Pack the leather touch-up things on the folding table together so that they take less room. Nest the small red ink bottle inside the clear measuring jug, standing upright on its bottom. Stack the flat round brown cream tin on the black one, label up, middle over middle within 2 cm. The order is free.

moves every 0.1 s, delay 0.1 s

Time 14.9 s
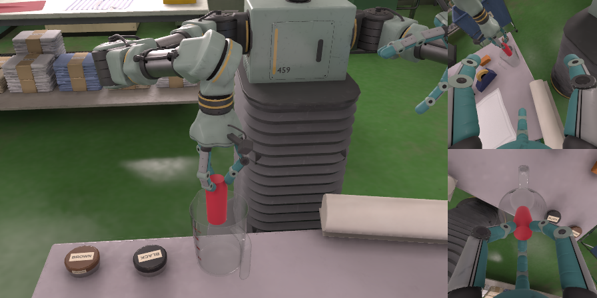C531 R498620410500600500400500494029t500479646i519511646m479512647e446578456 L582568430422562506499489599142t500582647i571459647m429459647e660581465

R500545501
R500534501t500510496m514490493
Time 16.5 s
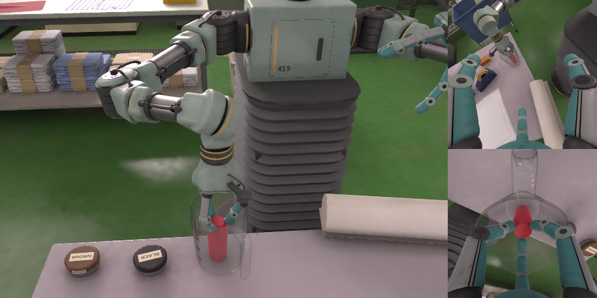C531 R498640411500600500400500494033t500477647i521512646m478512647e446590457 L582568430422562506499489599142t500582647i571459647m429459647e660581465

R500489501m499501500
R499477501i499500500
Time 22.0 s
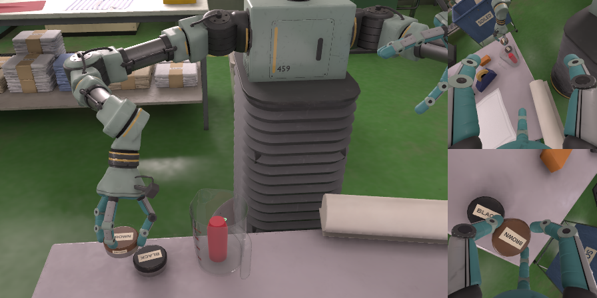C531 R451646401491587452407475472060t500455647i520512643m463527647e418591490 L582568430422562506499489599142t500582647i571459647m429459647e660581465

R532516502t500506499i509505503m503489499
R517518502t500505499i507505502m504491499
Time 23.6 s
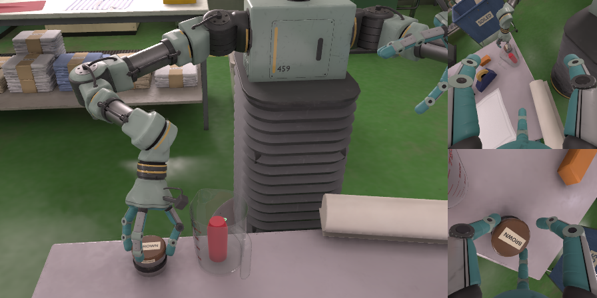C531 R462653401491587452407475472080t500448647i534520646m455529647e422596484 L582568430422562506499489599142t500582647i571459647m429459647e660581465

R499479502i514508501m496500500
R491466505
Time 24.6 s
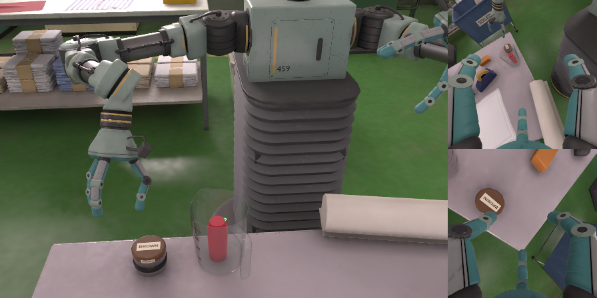C531 R445627408492587452407475471096t500444647i548528647m451529647e414584496 L582568430422562506499489599142t500582647i571459647m429459647e660581465

hold
hold
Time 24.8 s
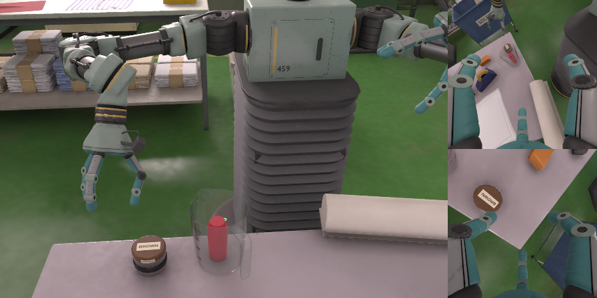C531 R443626409492587452407475471096t500444647i548528647m451529647e413583498 L582568430422562506499489599142t500582647i571459647m429459647e660581465

hold
hold
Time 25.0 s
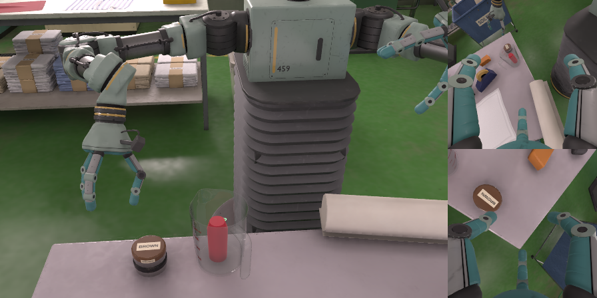C531 R443625409492587452407475471096t500444647i548528647m451529647e413583498 L582568430422562506499489599142t500582647i571459647m429459647e660581465

hold
hold
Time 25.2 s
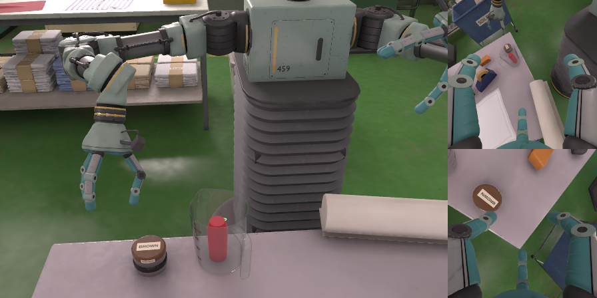C531 R443625409492587452407475471096t500444647i548528647m451529647e413583498 L582568430422562506499489599142t500582647i571459647m429459647e660581465

hold
hold
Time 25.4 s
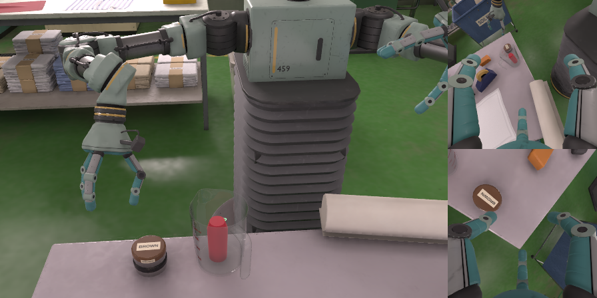C531 R443625409491587452407475471096t500444647i548528647m451529647e413583498 L582568430422562506499489599142t500582647i571459647m429459647e660580465

hold
hold
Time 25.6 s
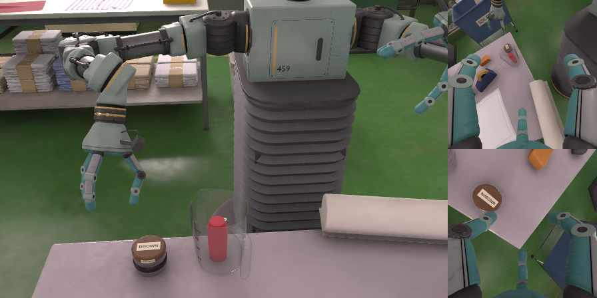C531 R443625409491587452407475471096t500444647i548528647m451529647e413583498 L582568430422562506499489599142t500582647i571459647m429459647e660580465

done
